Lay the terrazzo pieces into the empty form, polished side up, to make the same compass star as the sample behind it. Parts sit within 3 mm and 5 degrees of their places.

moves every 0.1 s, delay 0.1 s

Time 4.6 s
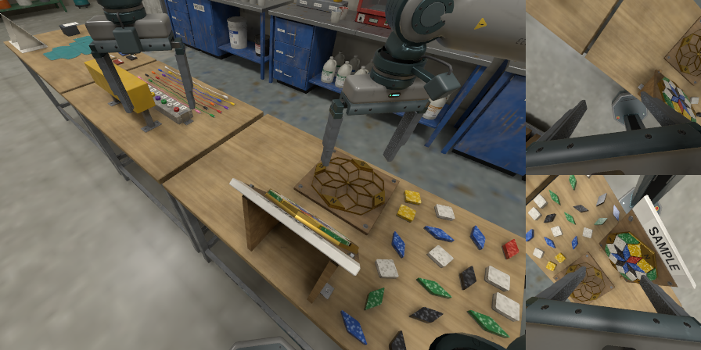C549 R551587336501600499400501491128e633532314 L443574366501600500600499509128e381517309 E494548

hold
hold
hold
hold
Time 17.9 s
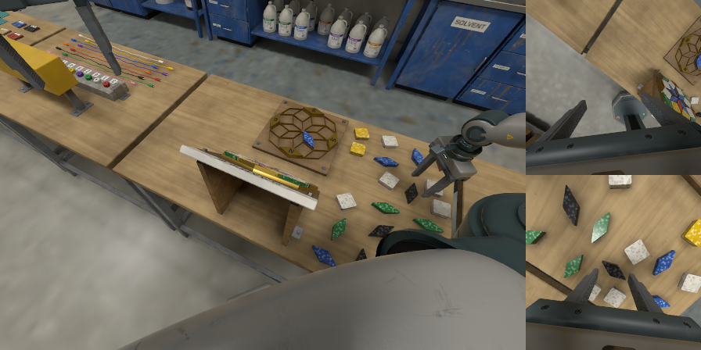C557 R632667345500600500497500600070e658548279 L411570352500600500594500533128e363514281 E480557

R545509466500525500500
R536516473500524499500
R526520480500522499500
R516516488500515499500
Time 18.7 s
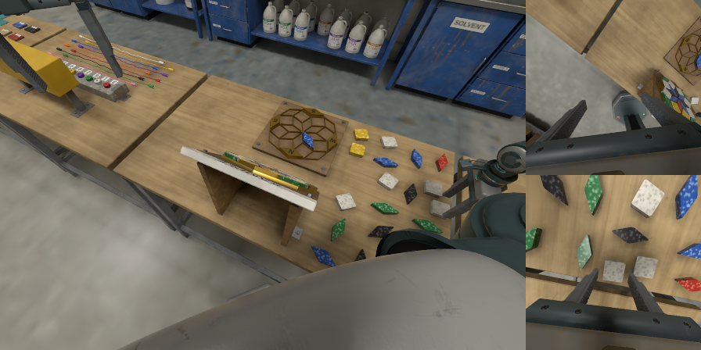C557 R653675329500600500540500592070e660546270 L411571352500600500594500533128e363515281 E480557

hold
R499503499
R499510500500501500500
R499516500
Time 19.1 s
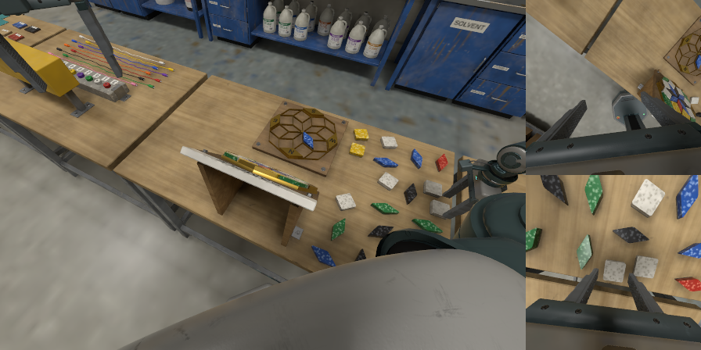C557 R653675329500600500540500592070e660546271 L411571352500600500594500533128e363515282 E480557

R500518500
R500515500
R500511499
R499506499
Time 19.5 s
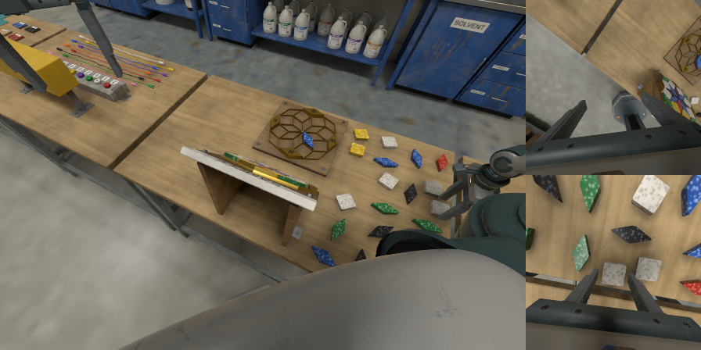C557 R653681329500600500541500591070e659548275 L411571352500600500594500533128e363515281 E480557

hold
hold
hold
R500499499500500500460
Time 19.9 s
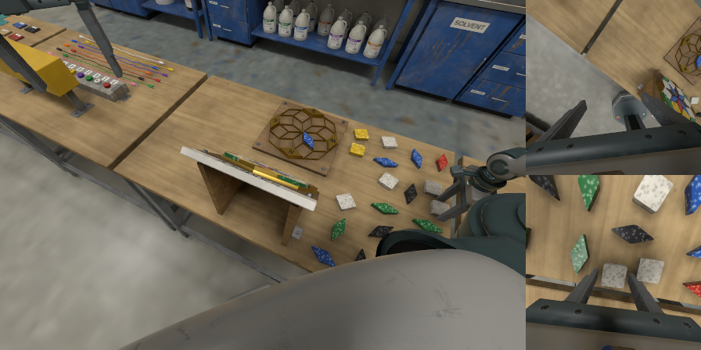C557 R653683330500600500541500591070e659549276 L411571352500600500594500533128e363515282 E480557

R500499499500500500460
R500499499500500500460
R499499499500500500490
R499495499500500500490
R499487499500500500490
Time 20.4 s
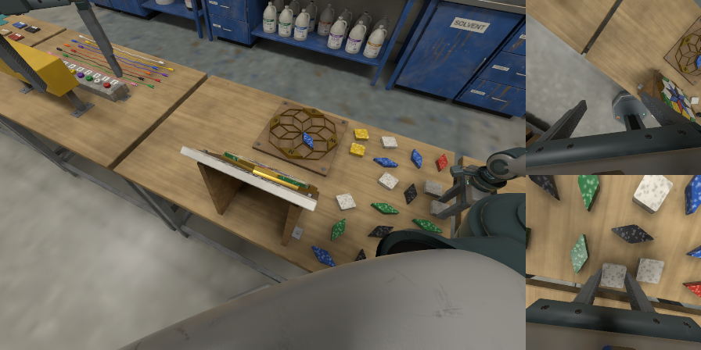C557 R653683330500600500541500591053e659549276 L411571352500600500594500533128e363515282 E480557

R497477501
R492467504500498500500e503494482
R482465512501497500500e502497487
R471468519501496500500
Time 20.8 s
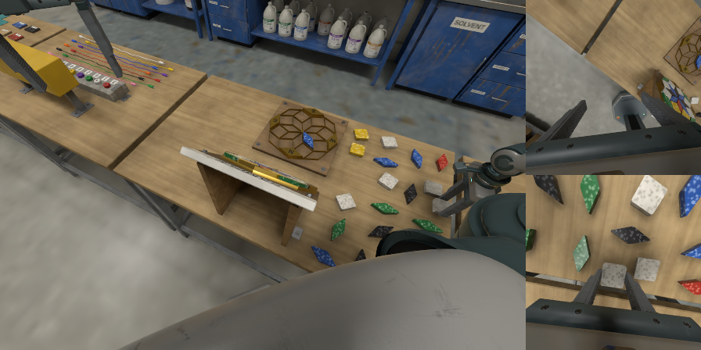C557 R653678330500600499541500591053e659547273 L411571352500600500594500533128e363515281 E480557

R460476527500495500500
R451483535500495500500
R444490540500494500500
R440494542500494500500
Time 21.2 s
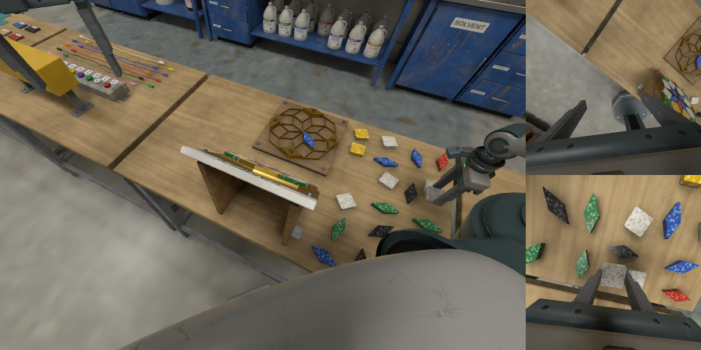C557 R642669338500600500536500593053e659547275 L411571352500600500594500533128e363515282 E480557

R439497542500495500500
R439497542500495500500
R439498542501495501500
R440498543501495501500
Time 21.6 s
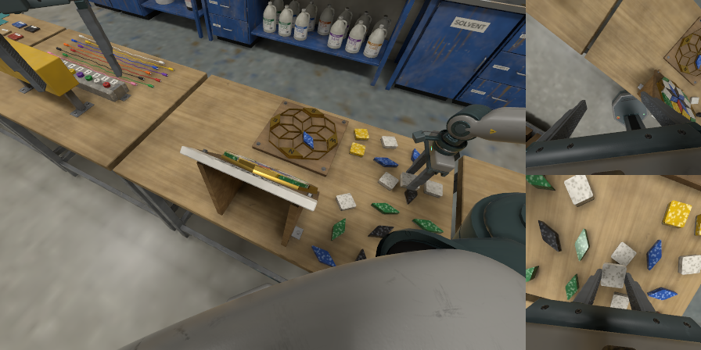C557 R624668351500600499531500595053e656552289 L411571352500600500594500533128e363515281 E480557

R440498543501495501500
R439498543500494500500
R439498542500494500500e466515557
R439499542500494500500
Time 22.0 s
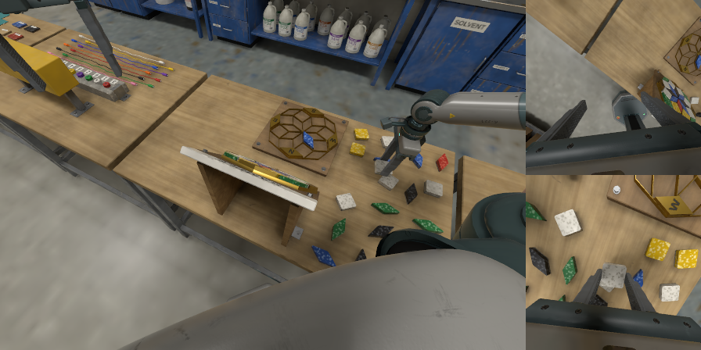C557 R605668366500600500525500597053e649558305 L411571351500600500594500533128e363515281 E480557

R439498542501495500500
R440498543501495500500
R440498542501495500500
R440498542501495500500
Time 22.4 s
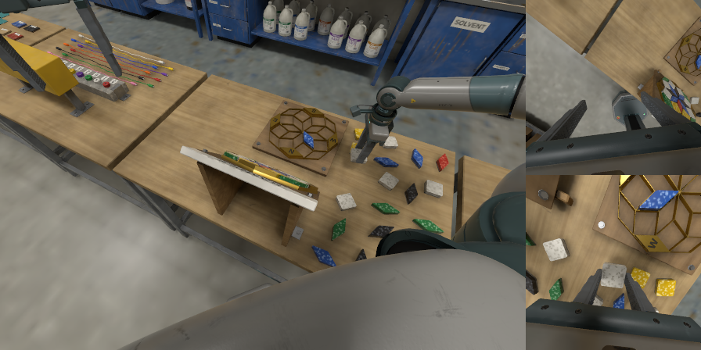C557 R589668378500600499520501598053e637562322 L411571351500600500594500533128e363514281 E480557

R442499540501494500500
R446502537501494500500
R456505530501495500500
R466509523501495500500e462509527
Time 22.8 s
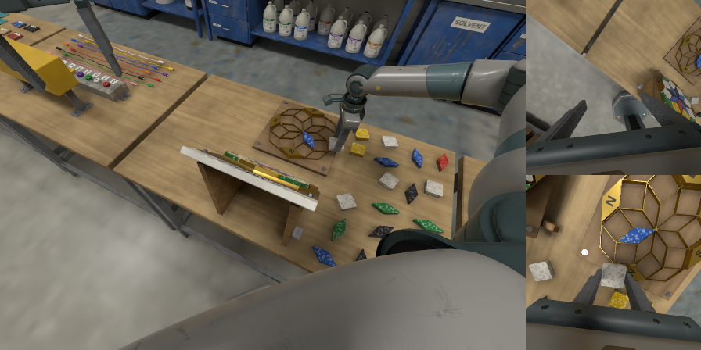C557 R569668393500600500513500599053e623566336 L411571351500600500594500533128e364514281 E480557

R477508515
R487505508
hold
R498500499500499500500
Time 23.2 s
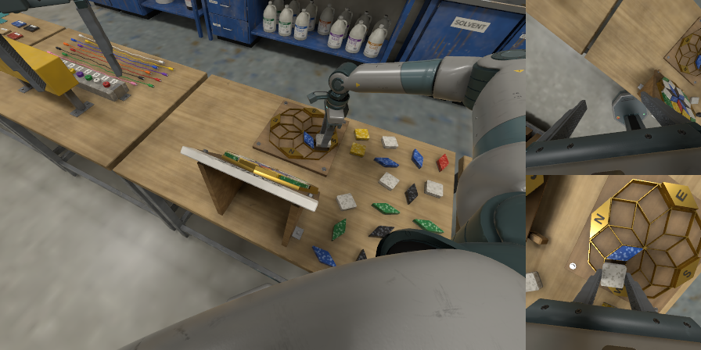C557 R560671399500600500509500600053e614568343 L411571351500600500594500533128e364514281 E480557

hold
hold
R500498499
R500499499
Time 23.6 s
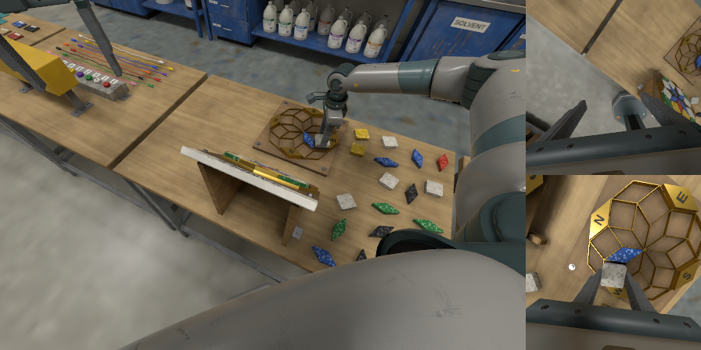C557 R560671399500600500508500600053e614568343 L411571351500600500594500533128e364514281 E480557

R500504499
R500510499
R500514499
R500514499
R499510499
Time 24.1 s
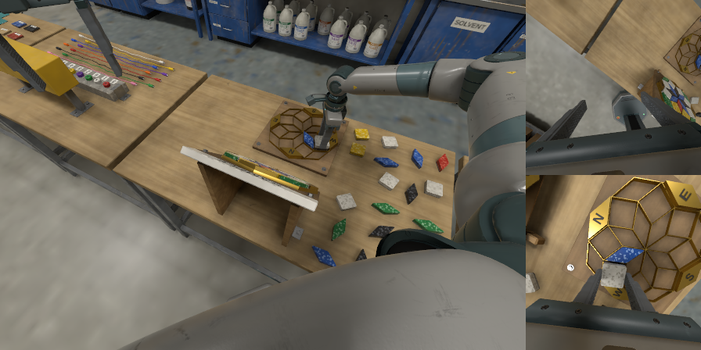C557 R560673400500600500508500600053e613570343 L411571351500600500594500533128e364514281 E480557

R499507498500500500510
R499504498500500500507
hold
hold
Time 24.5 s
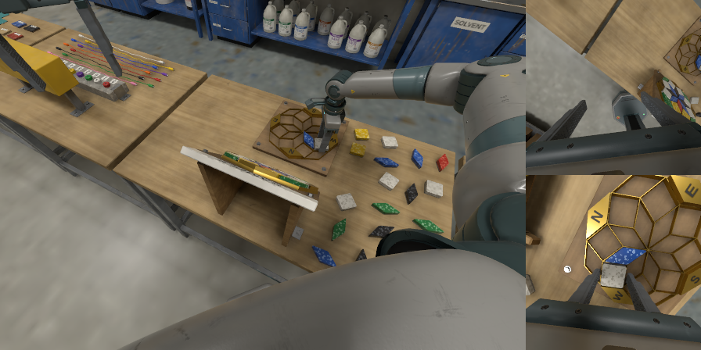C557 R560677400500600500508500600063e612571344 L411571351500600500594500533128e364514281 E480557

R500497499
R500490499
R501482499
R506477500
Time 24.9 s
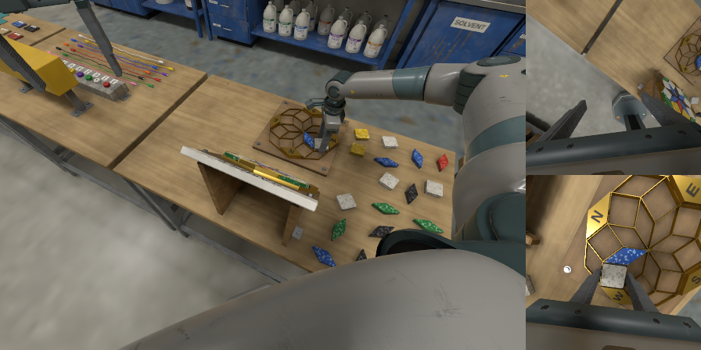C557 R560677400500600500508500600060e612571343 L411571351500600500594500533128e364514281 E480557

R515476500500500500510
R530480501
R543484503
R557489504
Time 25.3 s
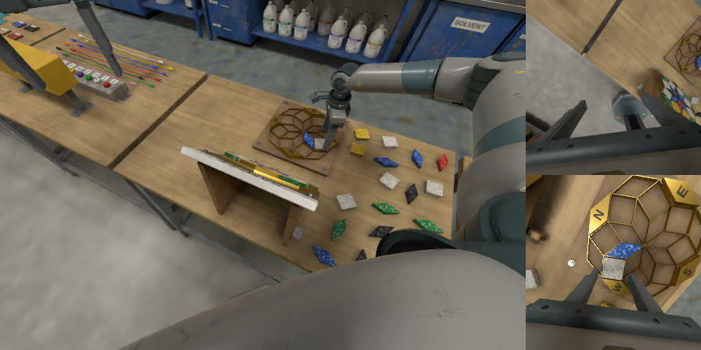C557 R564670400500600500508500600070e616568342 L411571351500600500594500533128e364514281 E480557

R567492505500499500500
R574495505
R576497505e522494482
R577498505
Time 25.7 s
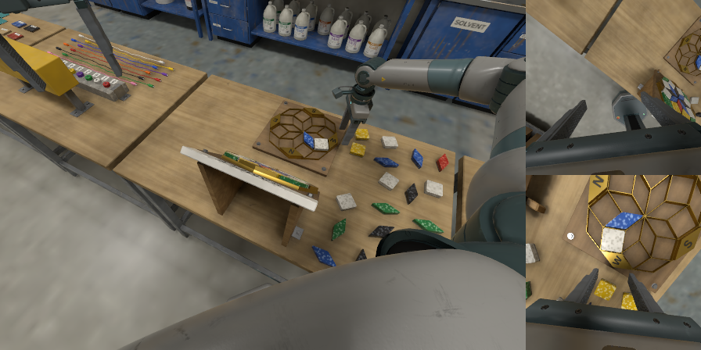C557 R580668401500600500508500600070e625566335 L411571351500600500594500533128e364514281 E480557

R576498506
R576498507501499499500
R576499506
R570503505
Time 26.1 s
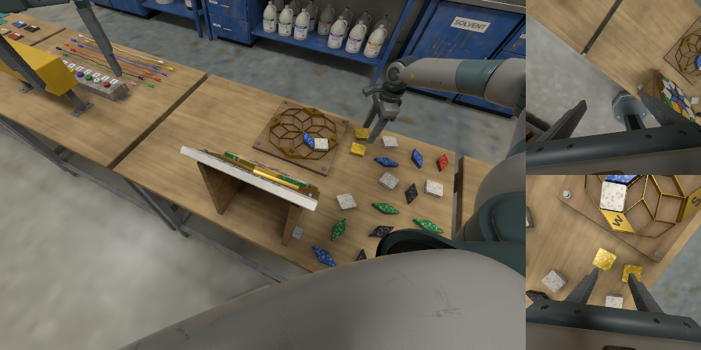C557 R607668404499600499507501600070e631564329 L411571351500600500594500533128e363514281 E480557

R563509504
R549516503500499499500
R536520502
R521517501
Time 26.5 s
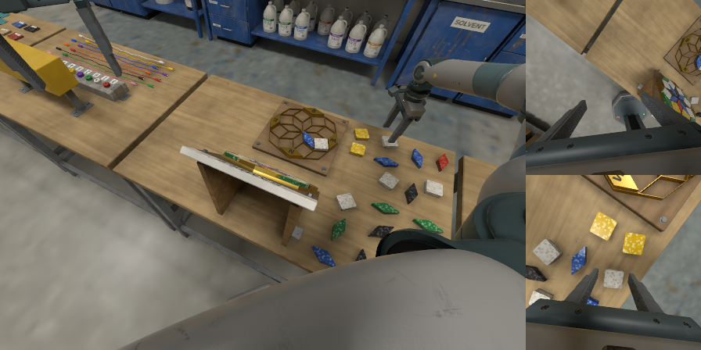C557 R628670405500600500506500600070e632567328 L411571351500600500594500533128e363514281 E480557

hold
hold
hold
hold
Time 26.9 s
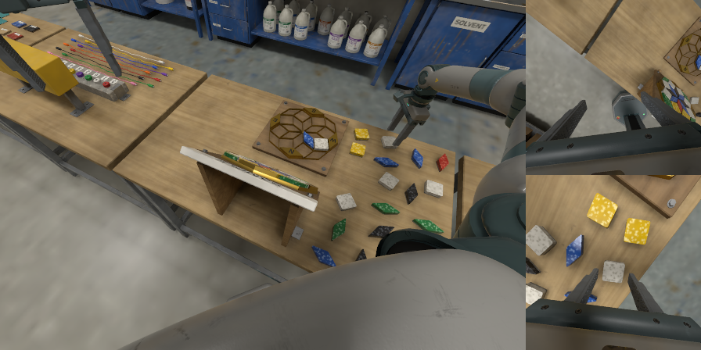C557 R633675406500600499505501600070e630570329 L411571351500600500594500533128e363515281 E480557

hold
R499506498
R499512498
R499517498
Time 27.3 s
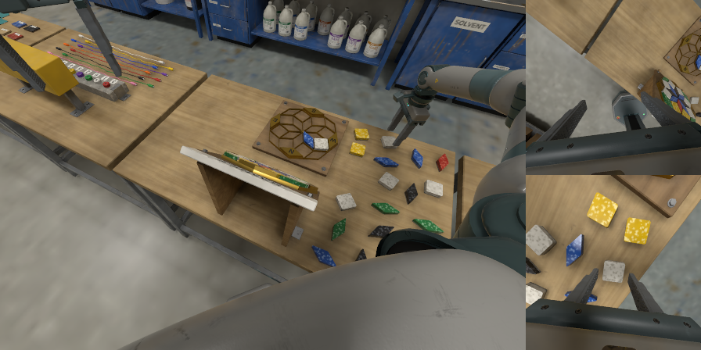C557 R633675406500600500506500600070e630570329 L411571351500600500594500533128e363514281 E480557

R500516499
R500512499
R499508499
hold
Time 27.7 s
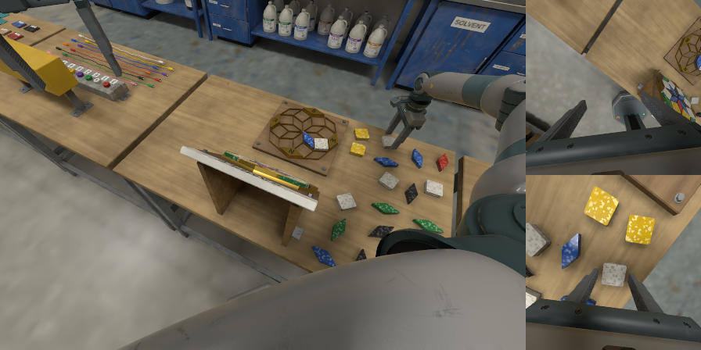C557 R633680406500600499506501600070e628573330 L411571351500600500594500533128e363514281 E480557

hold
hold
R500498498500500500460
R500498498500500500460
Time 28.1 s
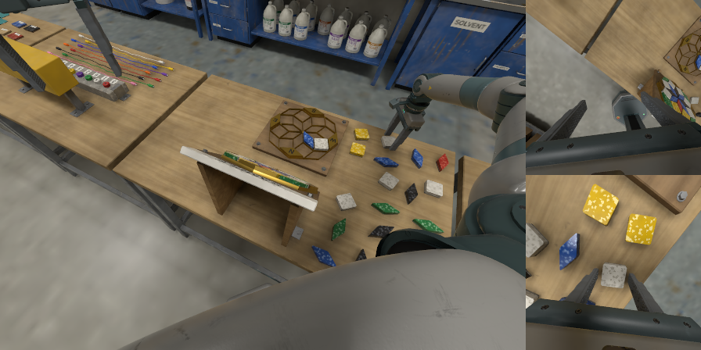C557 R633682406500600500506500600070e627574330 L411571351500600500594500533128e363514281 E480557

R500498498500500500460
R499498499500500500490
R499497499501500500490
R499490499501500500490
R498481499
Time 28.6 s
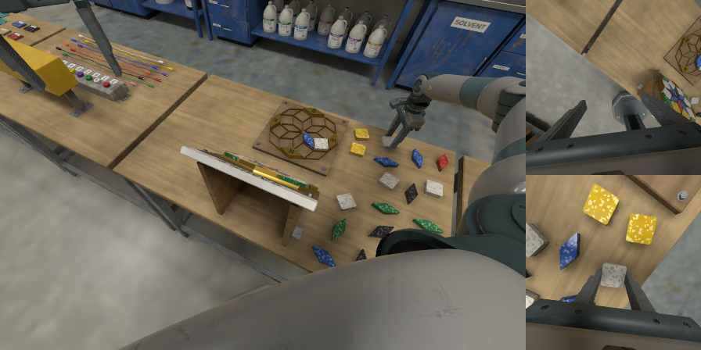C557 R633682406500600500505500600053e627574330 L411571351500600500594500533128e363514281 E480557

R493471499500504500500
R485466500500508500500
R473466502500514500500
R461471504500517500500e497486507
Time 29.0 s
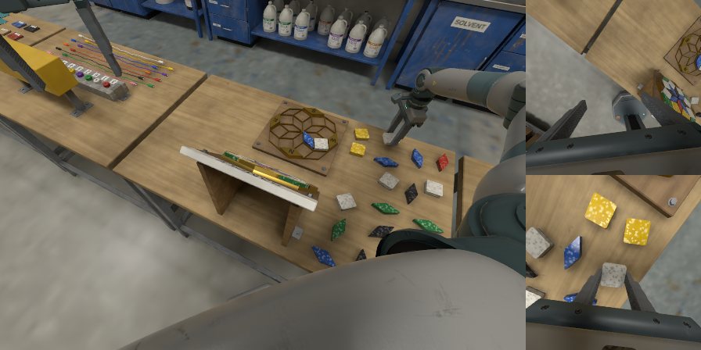C557 R632676406500600500509500600053e630570329 L411571351500600500594500533128e363514281 E480557

R449479507500519500500e489490514
R439486508500519500500
R434492509500520500500
R432495509500520501500
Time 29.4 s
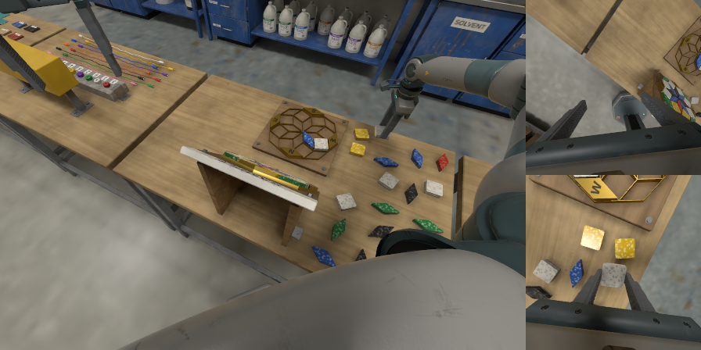C557 R618668408500600500528500596053e629566331 L411571351500600500594500533128e363515281 E480557

R431497509500520501500
R431497509500520501500
R430498509500519500500
R432499509500520500500
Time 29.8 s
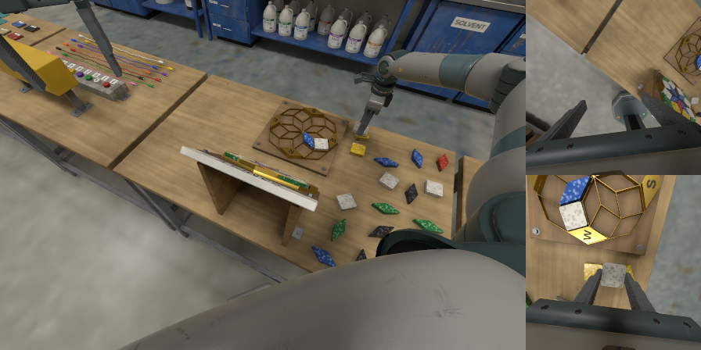C557 R597668412500600500548500588053e622566337 L411571351500600500594500533128e363514281 E480557

R437501508500520500500e462504526
R444503507500520500500
R456506505501518500500
R467508504501516500500
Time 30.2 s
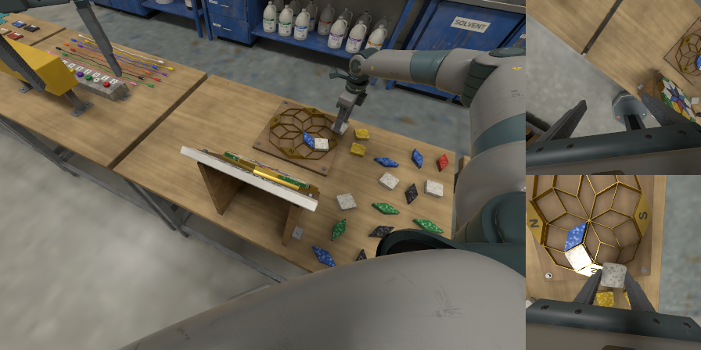C557 R577668415500600499566500576053e612567344 L411571351500600500594500533128e364514281 E480557

R481507501501512500500
R490504500
hold
hold
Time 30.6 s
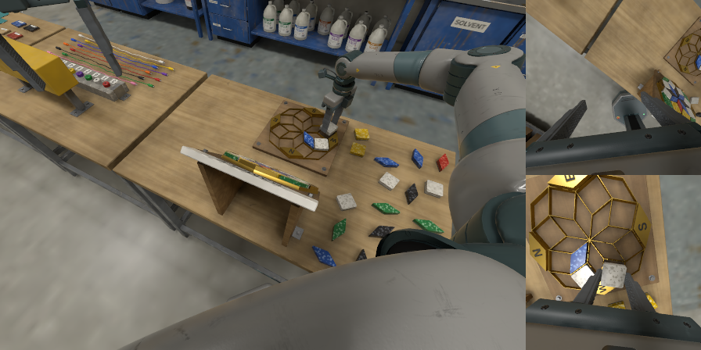C557 R569671416500600500576500566053e607569347 L411571351500600500594500533128e364514281 E480557

hold
R499504498
R499510498
R499515498
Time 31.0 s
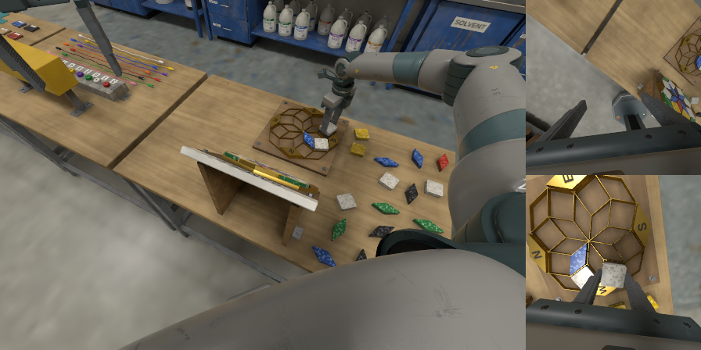C557 R569671416500600500577500564053e606569347 L411571351500600500594500533128e364514281 E480557

R499514499
R500511499
R500507499500500500510
R499503498500500500507
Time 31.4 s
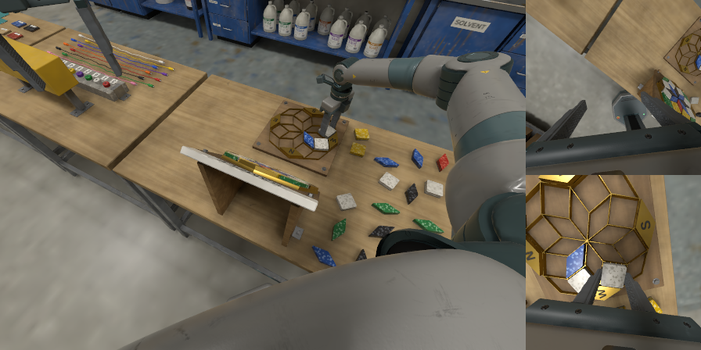C557 R569677416500600500576500564053e605572348 L411571351500600500594500533128e364514281 E480557

R499501498
hold
R500498498
R500490499
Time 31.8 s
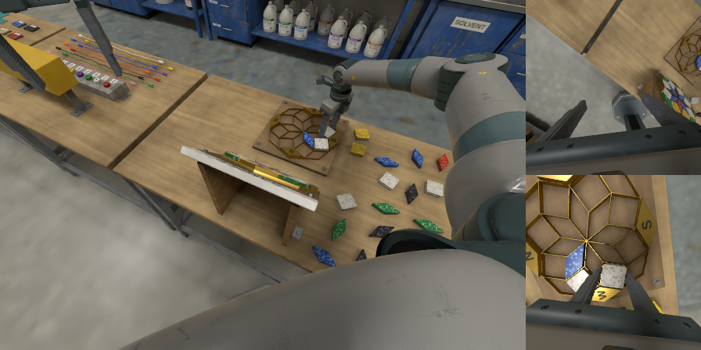C557 R568677416500600500576500564060e604572348 L411571351500600500594500533128e364514281 E480557

R501482498
R504477493
R509476485500500500493
R516479474
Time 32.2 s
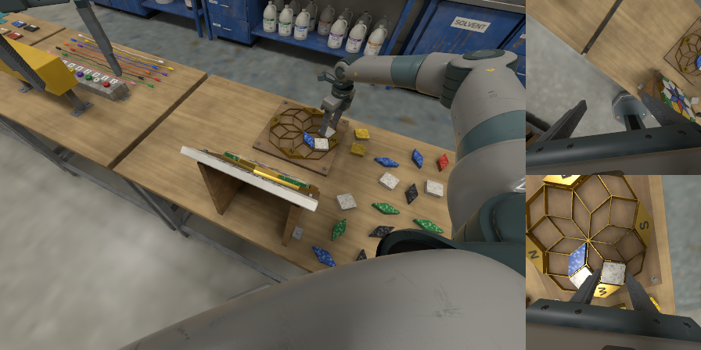C557 R569673416500600500577500564060e606570347 L411571351500600500594500533128e364514281 E480557

R524483463
R532488451500501500500
R538492442
R541495437
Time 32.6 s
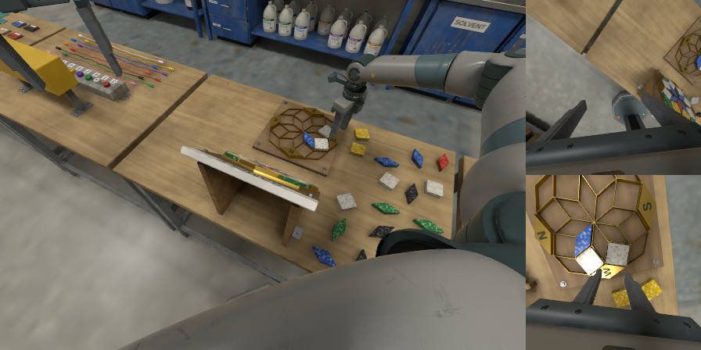C557 R577668404500600500577500564053e618566340 L411571351500600500594500533128e364514281 E480557

R543497435
R543498435e546488453
R543498434499501500500e544486450
R543499434e541486448
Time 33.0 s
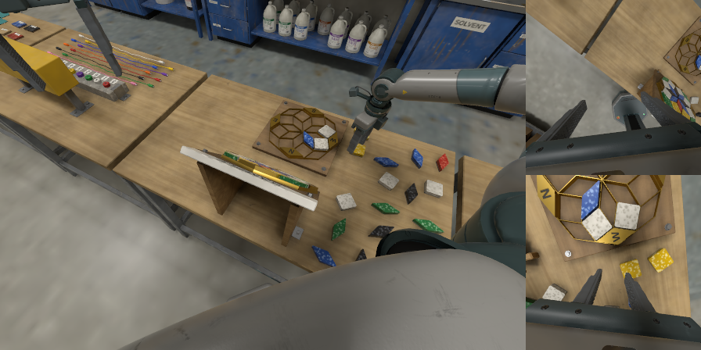C557 R590668385500600501577499564053e635562326 L411571351500600500594500533128e363515281 E480557

R543499434e538486447
R543499434
R543499434
R543498434499501500500
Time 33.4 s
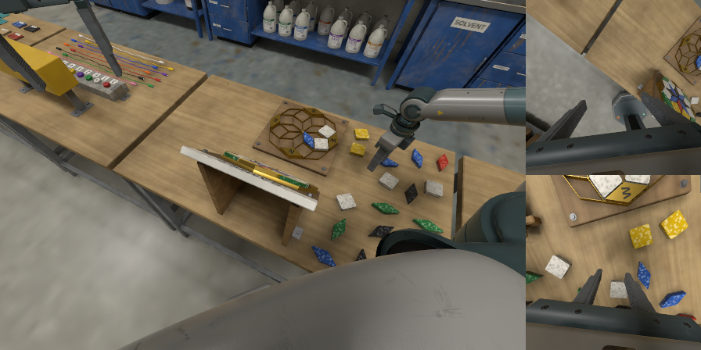C557 R603668364500600500578500563053e647558308 L411571351500600500594500533128e363515281 E480557

R543498434
R543498435
R543499435500501500500
R543499435e515481440
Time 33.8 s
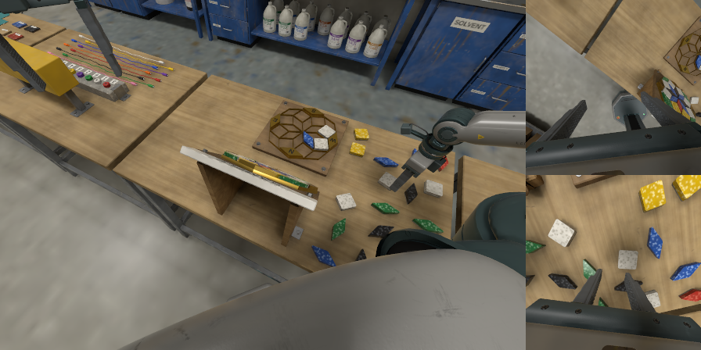C557 R617667344500600500578500562053e656552289 L411571352500600500594500533128e363515281 E480557

R542500435e512481439
R539503440
R534509446
R527517457499501500500
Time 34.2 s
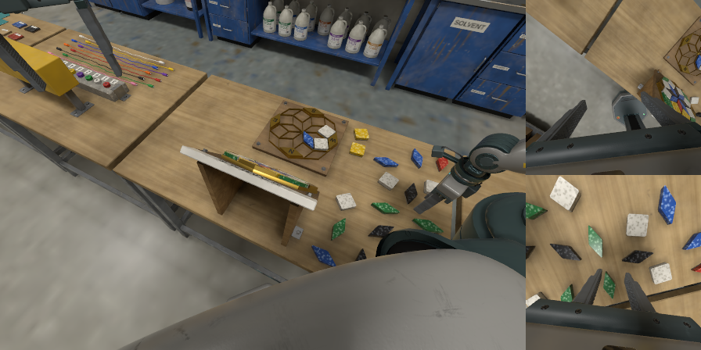C557 R630668325500600500578500562053e660546269 L411571352500600500594500533128e363515282 E480557

R520521469
R512518481
hold
hold
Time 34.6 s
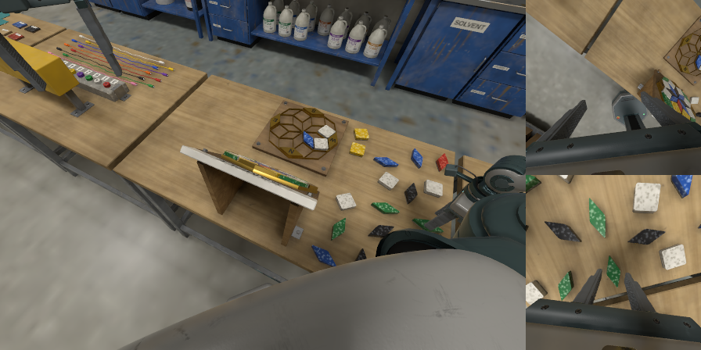C557 R636674315500600500579500561053e660543264 L411571352500600500594500533128e363515282 E480557

hold
hold
hold
R500506500
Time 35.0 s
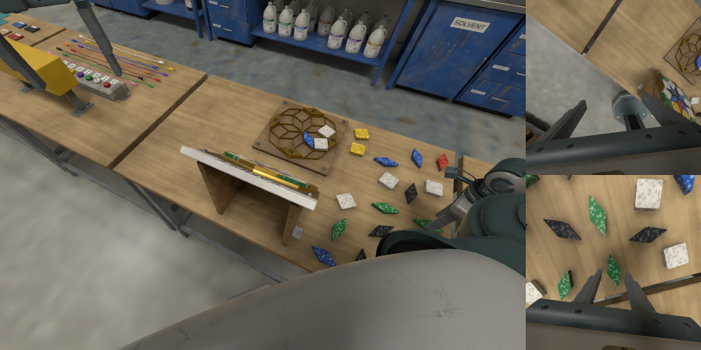C557 R636675315500600500579500561053e661543264 L411571352500600500594500533128e363515282 E480557

R499513501
R499517500
R500517500
R500513499
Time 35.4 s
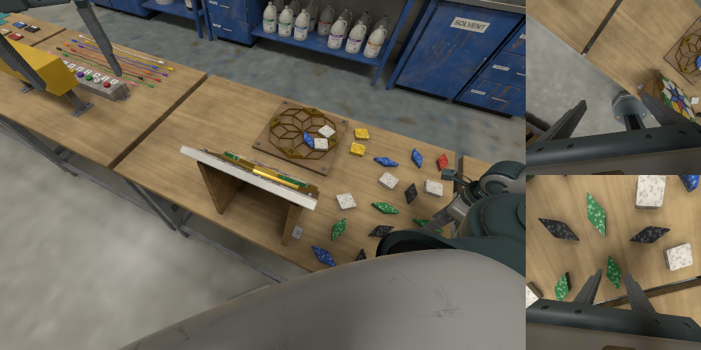C557 R636678315500600499579500561053e660545267 L411571352500600500594500533128e363515282 E480557

R500509498
hold
R499501499
hold
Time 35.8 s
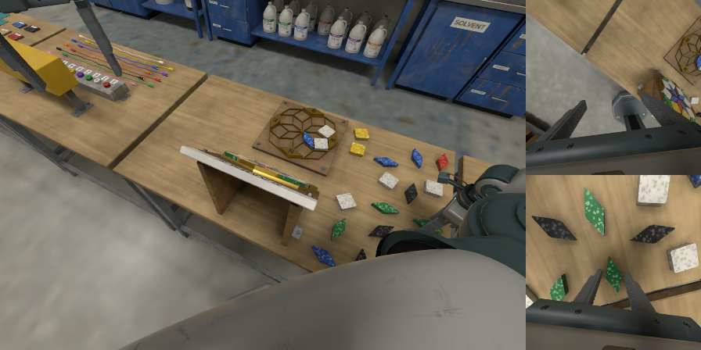C557 R636682315500600499579500561053e660546270 L411571352500600500594500533128e363515282 E480557

R499499499500501500460
R500499499500501500460
R500499499501500500460
R500499499501500500490
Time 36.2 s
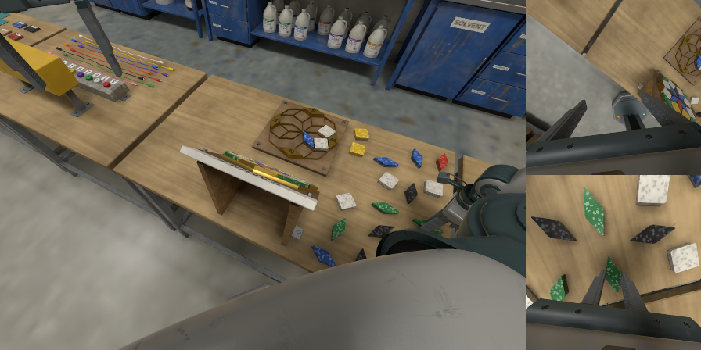C557 R636682315500600499579500561036e660546270 L411571352500600500594500533128e363515282 E480557

R499498499500500500490
R499491499500500500490
R499482500e502496485
R496472504500502500500
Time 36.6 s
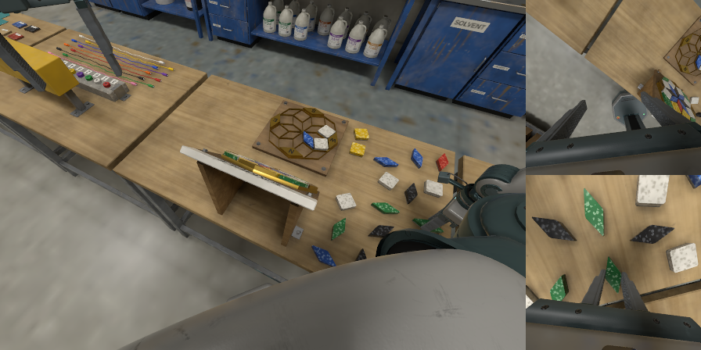C557 R636681315500600500579500561036e660546270 L411571352500600500594500533128e363515282 E480557

R492466512500505500500
R485467523500508500500
R479472535500509500500
R472480548500510500500
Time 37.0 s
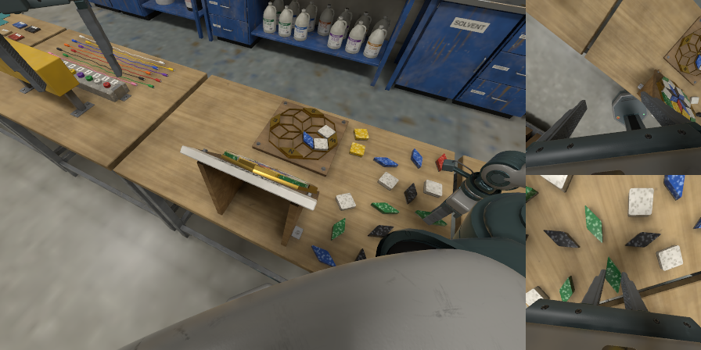C557 R634672320500600500583500556036e660545265 L411571352500600500594500533128e363515282 E480557

R467487556500510500500
R465493562500511500500
R464496563501511500500
R463497564501511500500
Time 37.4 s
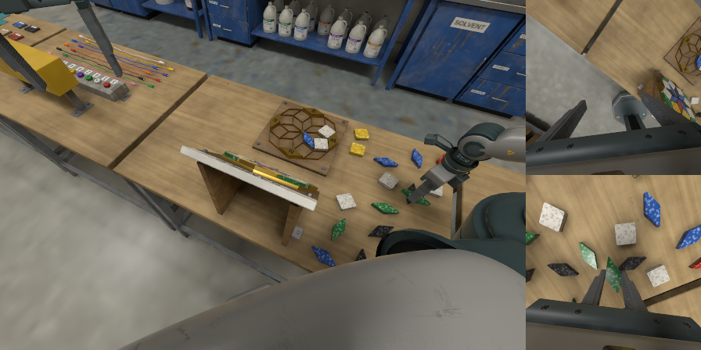C557 R624668337500600499588501547036e659548276 L411571352500600500594500533128e363515282 E480557

R462497564501511500500
R462498564501511500500
R462498563501510500500
R463499564501510499500e470515560
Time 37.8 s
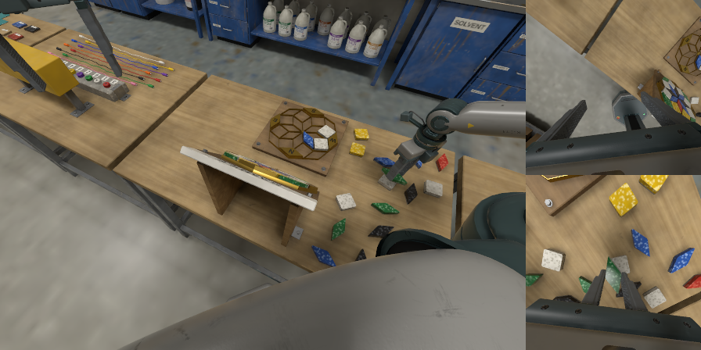C557 R613668358500600500593501536036e654554295 L411571352500600500594500533128e363515281 E480557

R463498563501511499500
R463498564501511499500
R463497564501511500500
R463498564501511500500
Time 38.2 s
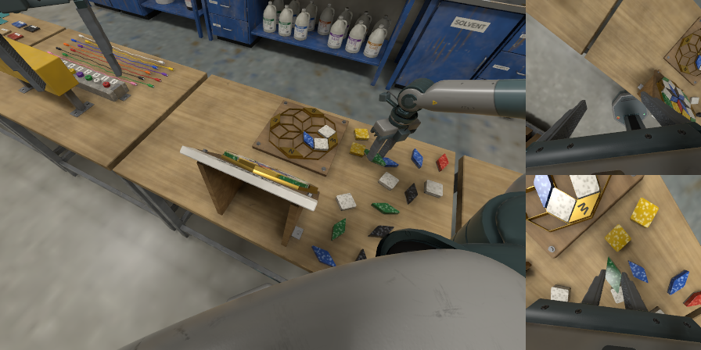C557 R602668378500600500597500525036e644559313 L411571351500600500594500533128e363515281 E480557

R463498564501511500500
R463498563501511500500e449511552
R463498563501510500500e444511552
R463498564501510500500
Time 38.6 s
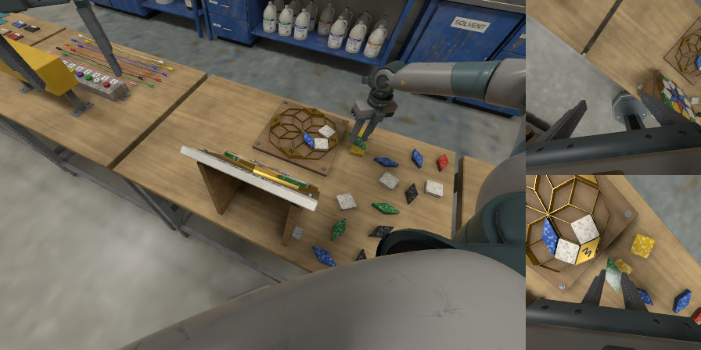C557 R592668396500600499599500514036e631563329 L411571351500600500594500533128e363514281 E480557

R463499562501510499500
R465500558501511499500
R469503551501511499500
R477507540501510500500
